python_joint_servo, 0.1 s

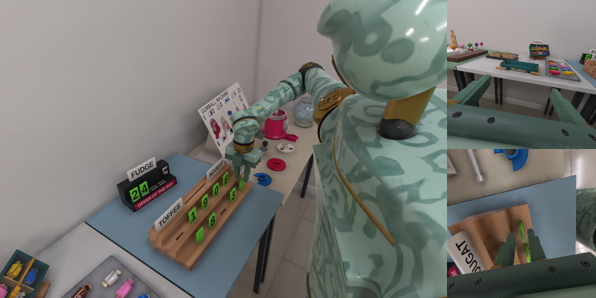R joints 59 90 -69 136 -134 87 136, 338 -366 79, 0 0 -100, -93 38 0, 24. L joints -6 88 -76 121 45 103 107, 277 376 82, 97 -22 -7, -23 -97 -13, 110. Torso joints 202. Base. Camera 298 301 645, 13 -82 -56, -99 -16 0
right.servo_j([1.028, 1.567, -1.201, 2.375, -2.337, 1.525, 2.369])
right.gripper.move(0.024)
left.servo_j([-0.112, 1.535, -1.322, 2.109, 0.792, 1.796, 1.862])
left.gripper.move(0.110)
torso.move(0.202)
base.move(0.000, 0.000, 0.000)

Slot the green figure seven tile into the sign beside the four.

right.servo_j([0.999, 1.545, -1.222, 2.352, -2.367, 1.489, 2.390])
right.gripper.move(0.016)
